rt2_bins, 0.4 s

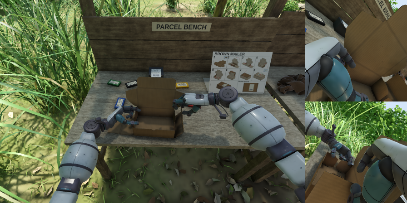R 641 -146 150, 12 49 -86, 20 84 51, 18, tips 24 31 134, 26 84 136, 9 55 93. L 658 95 80, -4 -98 -19, -100 5 -1, 49, tips 23 -10 153, 21 -105 155, 9 -54 93. Base. Head 0 46. Camera 111 0 766, 70 0 -72, 0 -100 0

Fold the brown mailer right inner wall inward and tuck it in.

0 124 62 116 156 121 119 219 128 128 128 128 128 128 128 128 128 128 128 128 128 128 128 135 128 128 128 128 128 128 128 128 128 128 128 128 128 128
